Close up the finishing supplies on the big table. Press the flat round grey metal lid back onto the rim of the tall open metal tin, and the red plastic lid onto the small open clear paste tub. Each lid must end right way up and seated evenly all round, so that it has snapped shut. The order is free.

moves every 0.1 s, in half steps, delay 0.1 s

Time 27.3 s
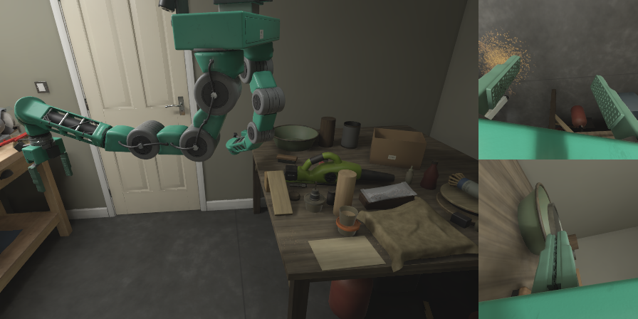C525 R522649677557501582501400501002e519603548 L333616466500600500527500596104e424574454

R485388506501492498500e517486461 Le500498500
R484402503500494500500
R485424501500494500500
R491456501
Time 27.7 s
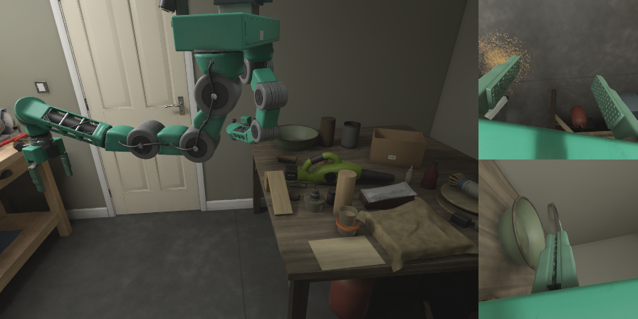C525 R520627678552501585500400501002e522599540 L333616466500600500527500596104e424574454

hold
R497496501
hold
hold
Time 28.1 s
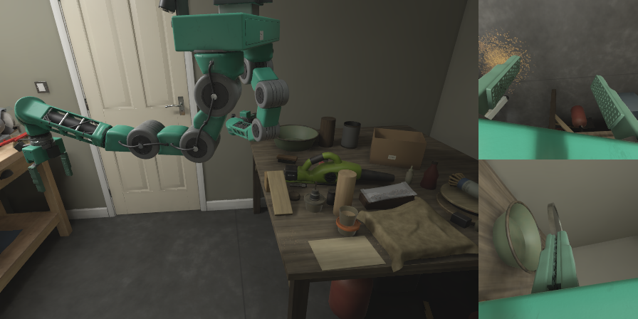C525 R518621678551501586500400501002e522597539 L333616466500600500527500596104e424574454

B499500500
B496499500
B492498501
R502500501 B486496503
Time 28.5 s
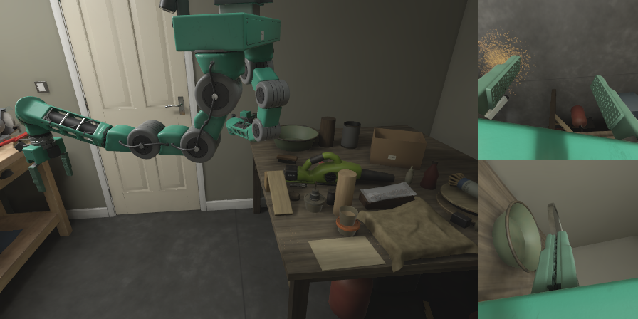C525 R519621678551501586500400501002e523597539 L334616466500600500527500596104e425574454

B480495504
B473493505
B468492506
B463490507
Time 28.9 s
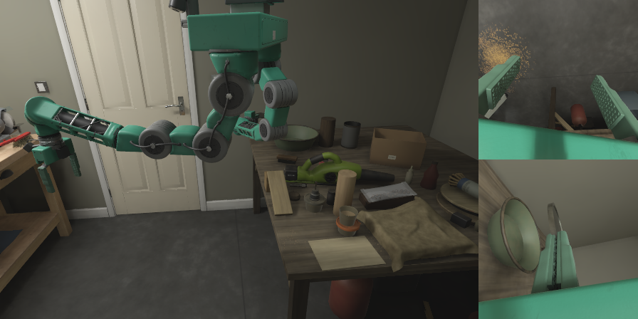C525 R527621678550501587500400501002e531597540 L344616463500600500526500597104e434574453

B458489507
B454488508
B449487510
B445486511
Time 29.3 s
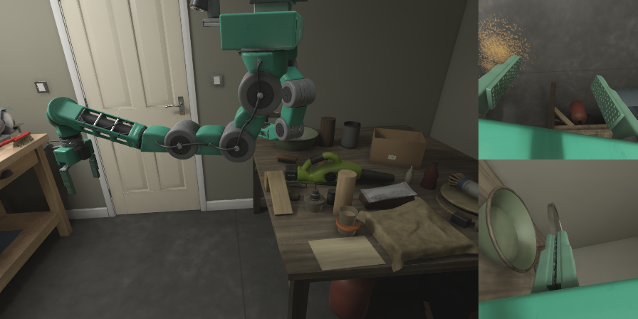C525 R542621679548501588500400501002e548597540 L364616460500600500523500597104e453574452

B442485511
B439484511
B435483512
B432482512
